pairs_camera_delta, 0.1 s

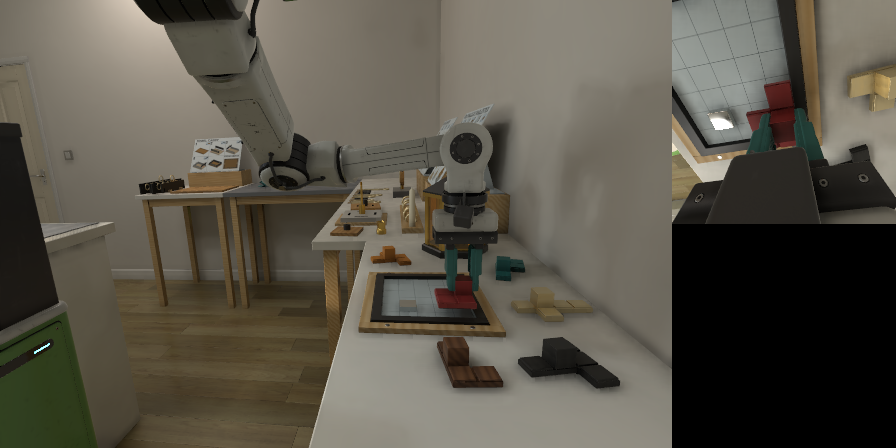R 215 98 614, 5 98 22, 99 -2 -16, 26. Base. Camera 296, -5 -97 -22

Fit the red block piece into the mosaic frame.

position x=+1 y=+10 z=+2 rotation rx=+0.0 ry=+0.0 rz=-0.1 grip=-25 | base forward=+0 left=+0 turn_left=+0.0
